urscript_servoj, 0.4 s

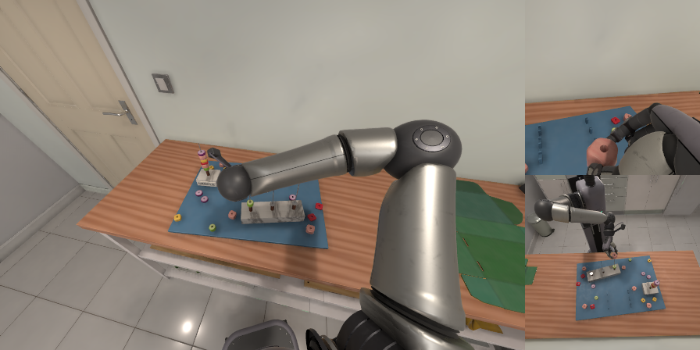R joints 127 32 62 122 66 88 -12, 508 -62 252, 57 25 -78, 39 -92 0, 13, tips 13 21 104, 13 56 105, 6 38 53, -8 36 47. Torso joints 821. Base. Camera 130 -20 635, 68 -16 -72, -23 -97 0
servoj([2.2206, 0.5581, 1.0822, 2.1357, 1.1464, 1.5429, -0.2044])
rq_move(213)
set_thumb([0.013, 0.021, 0.104])
set_index([0.013, 0.056, 0.105])
set_middle([0.006, 0.038, 0.053])
set_ring([-0.008, 0.036, 0.047])
set_torso([0.821])
set_base([0.000, 0.000, 0.0000])

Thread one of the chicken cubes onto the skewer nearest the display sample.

servoj([2.1951, 0.5443, 1.0583, 2.1420, 1.1159, 1.5378, -0.1742])
rq_move(255)
set_thumb([0.015, 0.041, 0.098])
set_index([0.015, 0.037, 0.099])
set_ring([-0.008, 0.035, 0.047])
set_base([0.000, 0.000, 0.0001])
